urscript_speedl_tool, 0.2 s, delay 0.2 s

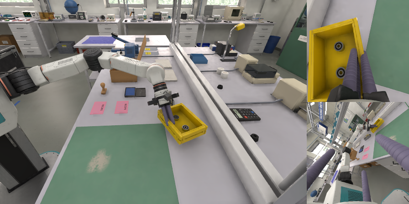R -599 246 272, 82 7 57, 56 12 -82, 116. L 88 492 524, 29 75 -59, -89 -1 -46, 13. Camera 576, 1 58 81, 100 -2 0

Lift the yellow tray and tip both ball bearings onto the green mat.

speedl(in_tool([0.000, -0.001, -0.002, 0.00, 0.00, 0.00]), a=5) # right
rq_move(0) # right
speedl(in_tool([0.010, 0.110, -0.090, -0.29, -0.58, 0.30]), a=5) # left
rq_move(255) # left
